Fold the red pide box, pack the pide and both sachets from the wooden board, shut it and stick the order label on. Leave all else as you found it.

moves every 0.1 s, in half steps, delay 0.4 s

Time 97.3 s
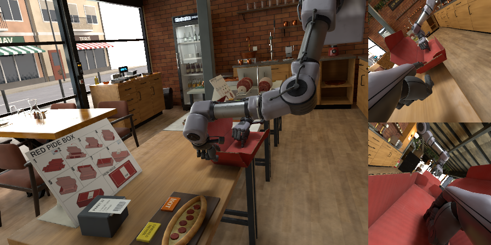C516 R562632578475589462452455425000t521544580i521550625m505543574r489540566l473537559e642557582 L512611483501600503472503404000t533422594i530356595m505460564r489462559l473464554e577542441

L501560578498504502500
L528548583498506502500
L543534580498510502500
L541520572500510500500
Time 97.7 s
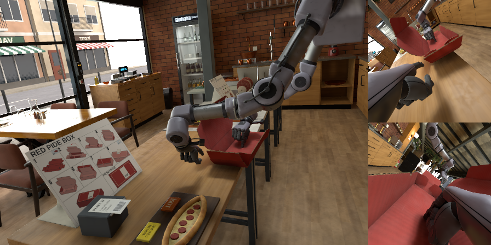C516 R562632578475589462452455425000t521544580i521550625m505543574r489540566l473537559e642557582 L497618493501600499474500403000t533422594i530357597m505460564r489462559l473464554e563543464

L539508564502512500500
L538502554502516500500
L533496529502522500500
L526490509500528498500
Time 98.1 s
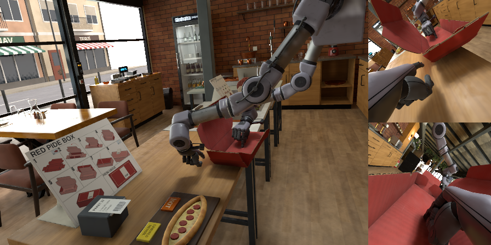C516 R562632578475589462452455425000t521544580i521550626m505543574r489540566l473537559e642557582 L500628510500600499470499405000t533422594i530357597m505460564r489462559l473464554e561544479

L516490499500520498500i500497497
Li500496496
L504504494500498500500i500497495
L500506496500494500500i501496494
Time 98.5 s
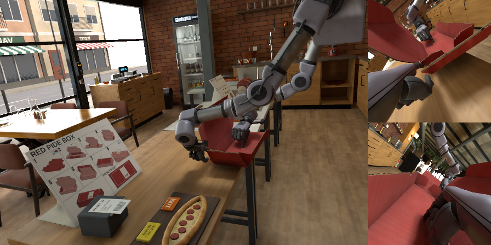C516 R562632578475589462452455425000t521544580i521550625m505543574r489540566l473537559e642557582 L506628521500600500459500409000t533422594i530358599m505460564r489462559l473464554e565547485

L494506492500492500500i501496494
L485504483500488500500
L478504461498484500500i500498497
L473502441496482500500i500500501
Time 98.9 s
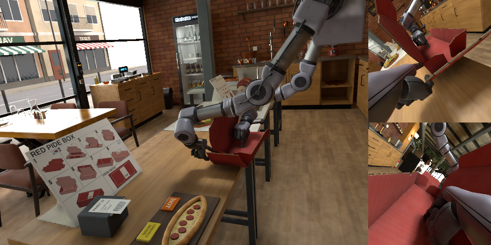C516 R562632578475589462452455425000t521544580i521550625m505543574r489540566l473537559e642557582 L508627521500600500452500412000t533422594i530355596m505460564r489462559l473464554e565546486

L469494427498482500500
L466484417498484500500i500501501
L472474409500486500500i500503503
L484468409502488500500
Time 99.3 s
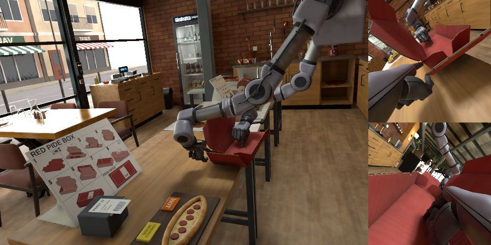C516 R562632578475589462452455425000t521544580i521550626m505543574r489540566l473537559e642557582 L504628518500600500460500409000t533422594i531353593m505460564r489462559l473464554e563545484

L512460411504494500500
L543456420506502498500
L563452421508504496500
L563454431510504496500
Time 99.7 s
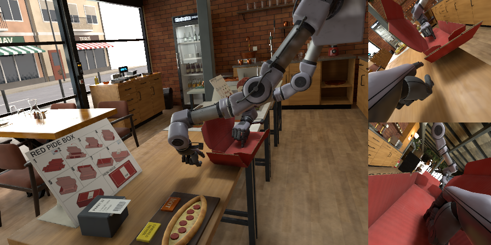C516 R562632578475589462452455425000t521544580i521550625m505543574r489540566l473537559e642557582 L497624502500600498471499404000t533422594i530355595m505460564r489462559l473464554e560543475

L542470456
L519488481
Ri500501500
L504502498
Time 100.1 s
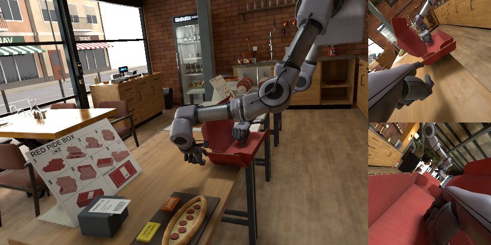C516 R562632578475589462452455425000t521544580i521550625m505543574r489540566l473537559e642557582 L503615486501600502472502404000t533422594i530357597m505460564r489462559l473464554e569544452

hold
hold
Lt500501502i500501502
Lt499514516i499505507m500502511
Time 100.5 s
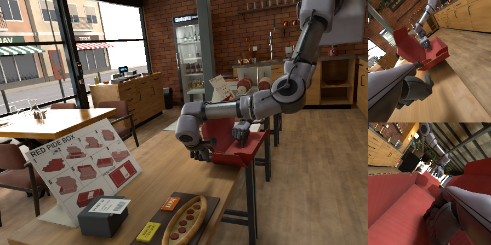C516 R562632578475589462452455425000t521544580i521550626m505543574r489540566l473537559e642557582 L508611481501600505471505404000t533422594i530357597m505460564r489462559l473464554e573541442

Lt494539528i498520518m500489540r500500502l500500501
Lt489576528i497529522m500459557r500499504l500499503
Lt487567517i497528519m500435547r500498506l500499504
Lt488546503i498518510m500445521r500498505l500499504
Lt492525496i499510505m500470503
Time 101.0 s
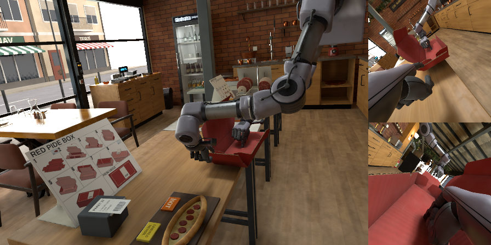C516 R562632578475589462452455425000t521544580i521550625m505543574r489540566l473537559e642557582 L508611481502600505471505404000t533424598i530358599m505461566r489462559l473464554e573541442

Lt495514496m500489499
hold
hold
L512500499508504500500t500493501i500503501m500504500
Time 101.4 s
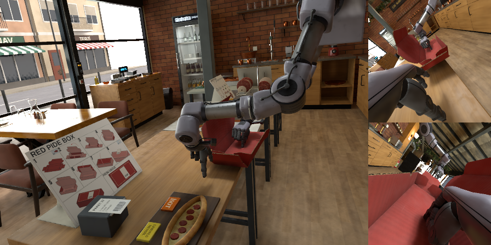C516 R562632578475589462452455425000t521544580i521550625m505543574r489540566l473537559e642557582 L508611481502600505471505404086t520498627i526390622m505405626r489461565l473463558e573541442

R514526491 L520500503516506497500t500489501i499507501m500508500
L526502505520506497500t500486501i499510501m500511500
L524502505520504497500t500488500i499510500m500511500
L524502505520504497500t500489500i499510500m500511500
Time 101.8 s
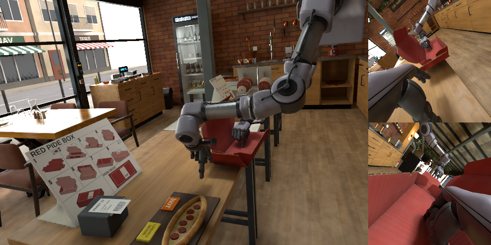C516 R562632578475589462452455425000t521544580i521550625m505543574r489540566l473537559e642557582 L508611481502600505471505404096t515512623i526394624m505394625r489460566l473463559e573541442

R512528492 L524500505520506497500t500489500i499510500m500511500
L524500507520506497500i499510500m500511500
L524500507520506497500t500494500i499510500m500511500
R512530492 L524502505520504497500t500496500i500505500m500505500
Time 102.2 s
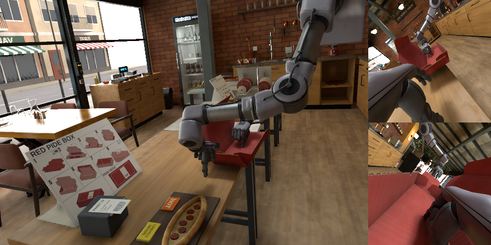C516 R562632578475589462452455425000t521544580i521550625m505543574r489540566l473537559e642557582 L512611483503598517467517407077t515498624i525405626m505405625r489460566l473463559e574541440

L524502505520504497500t500497500i500505500m500504500
L522504505520506497500t500501500i500501500m500501500
R510530492 L520506505520506497500t500492499i500505499m500506499r500500499l500499499
R510532492 L520514505518504497500t499500500i500502500m500501500r500499500l500499500
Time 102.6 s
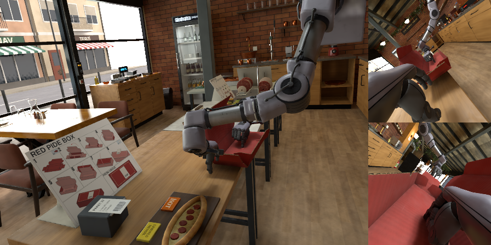C516 R562632578476589462452454425000t521544580i521550625m505543574r489540566l473537559e641557583 L517611486506595531464531412054t515487624i524418626m505419625r489460566l473463559e575540439

L520522507514504497500t500496500i500503500m500503500
L519538513t500502500i500499500m500498500r500500501l500500501
L519546521498502502500t500501500
L521518533490500504500i500499500
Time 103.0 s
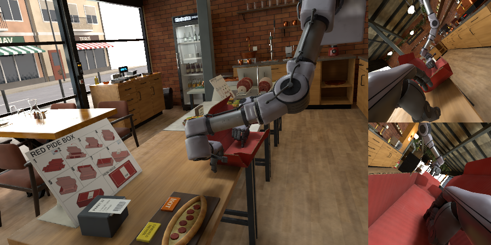C516 R562632578476589461453454425000t521544580i521550625m505543574r489540566l473537559e641556583 L521611488509589544462544419047t515484624i523422625m505423625r489460566l473463559e575541440

L526482541486500507500
L528466545490500504500
Ri500499499 L528470545
L528472547
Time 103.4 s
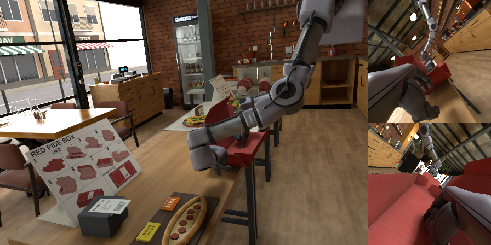C516 R562632578476589461453454425000t521544580i521550626m505543574r489540566l473537559e641556583 L525618492510586549460549422044t515482624i523423625m505424625r489460566l473462560e574544447

L530470549
L532470555
L533474559m500500501
L533484559500500500500
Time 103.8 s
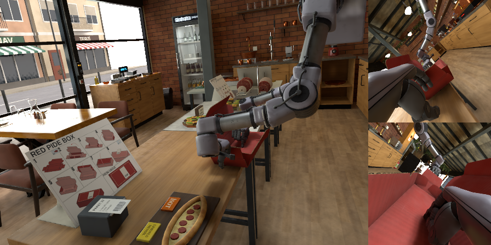C516 R562632578476589461453454425000t521544580i521550626m505543574r489540566l473537559e641556583 L530614501507590543459542419045t515483624i523423625m505423625r489460566l473462560e583546442

L533490559m500499501
L534500557496500502500
L532510551492500504500
L528520545486500507500
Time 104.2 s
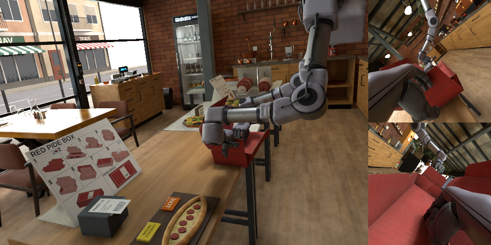C516 R562632578476589461453454425000t521544580i521550625m505543574r489540566l473537559e641556583 L536608513507590543459542419045t515483624i523423625m505424625r489460566l473462560e589549443

L524526537484500509500m500500499
L515524525486500507500i500495500
L508518510490500504500i500495501
L500512492i501494501
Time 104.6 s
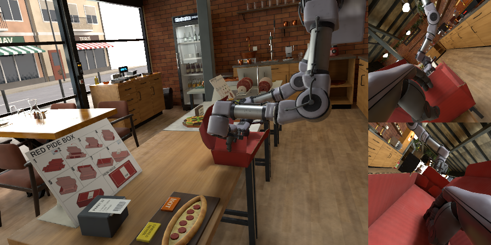C516 R562632578476589461453454425000t521544580i521550625m505543574r489540566l473537559e641556583 L542607525506591541458539418044t515483624i523426625m505423626r489460566l473462560e596554451

L495512480496500502500i501494501
L493512476
L495512478496500502500
L499514486494500502500i500503500
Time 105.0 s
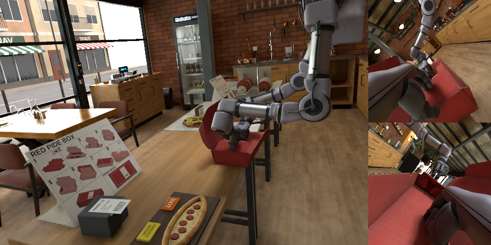C516 R562632578476589461453454425000t521544580i521550625m505543574r489540566l473537559e641556583 L544611530502594533457530415044t515483624i523426625m505423625r489460566l473462560e601558460

L504520496492500502500i499506500
L508526506490500504500i499508500
L510534508486500507500i499509500
L506540502480500511500i499508500
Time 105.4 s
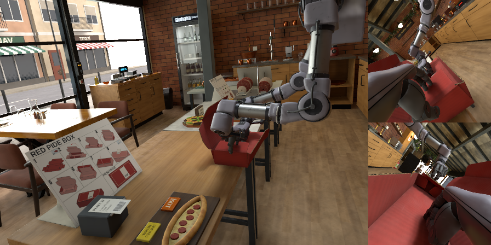C516 R562632578476589461453454425000t521544580i521550625m505543574r489540566l473537559e641556583 L543612528500595532456529415049t515483624i524416626m505423625r489460566l473462560e600558459

L502542494477500513500i499506500
Ri500501500 L499548484471500515500
L497552480469498515500i499507502
R504502498500500500500 L504502498500500500500t500502500i499506502m500500501
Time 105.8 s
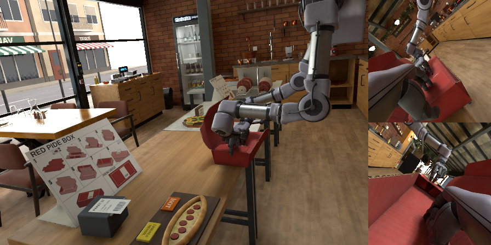C516 R562632578476589461453454425000t521544580i521550625m505543574r489540566l473537559e641556583 L544615529499596527456524413046t515483624i523421625m505423625r489460566l473462560e602559463

Ri500501500 L506502498506500498500i499508503
R502502494
hold
L500506500i500502500
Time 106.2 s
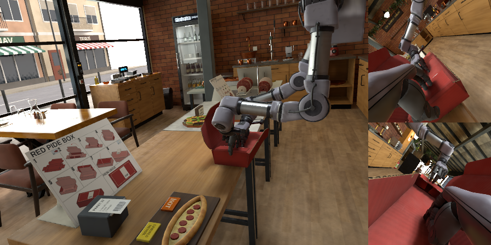C516 R562632578476589461453454425000t521544580i521549625m505543574r489540566l473537559e641556583 L543615529494598517453512413049t515483624i524419623m505421624r489460566l473462560e605560468

Ri500503501 Li500500499
R506512502 L498502500502498500500
R510522504 L496498500506496498500i500499499
R512528501i500502500 L496492500510498496500
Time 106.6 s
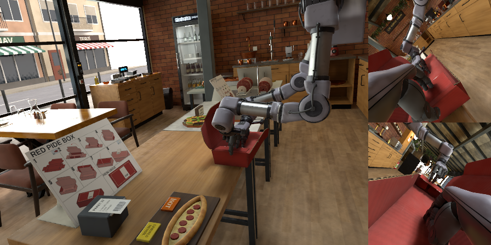C516 R562631578476589461453454425000t521544580i520548625m505543574r489540566l473537559e641557583 L544615529496598521453516413047t515485624i523425626m505422626r489460566l473462560e604560466

R512530497 L498486498510498494500i500498500
Ri500497498 L500488498508498496500i500498500
Ri500496498 Li500497500
hold
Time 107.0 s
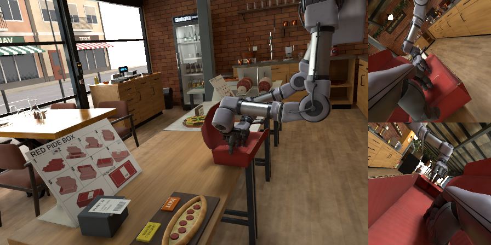C516 R563632578476588460453453425000t521544580i521552626m505543574r489540566l473537559e641556584 L543614529496597522455518413047t515485624i523425625m505422626r489460566l473462560e603560465

Ri500495498 Li500497500
L502502498
Ri499494497
Ri499493497
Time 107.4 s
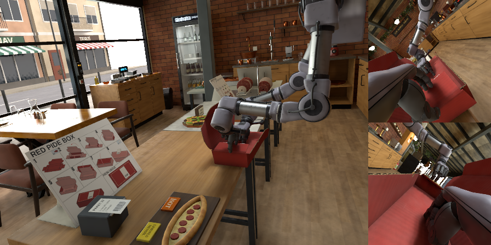C516 R563632579475588459453452426000t521544580i521554626m505543574r489540566l473537559e641556585 L543612530498596528456524413048t515485624i523423625m505422626r489460566l473462560e602559462

hold
R510528494i499492497
Ri499492497
Ri499492497
Ri499492496 Li500500501
Ri499491496
L502502500
hold
Ri499491496
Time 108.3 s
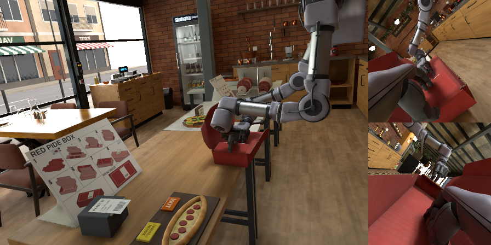C516 R563632578475588459453452426000t521544580i521552626m505543574r489540566l473537559e640556585 L543612530498596528456524413049t515485624i523421625m505422626r489460566l473462560e602559462

Li500500499
Ri499491496 L502506498
Ri499491496 L504514500498500502500i500501499
Ri499491496 L504524502496502502500
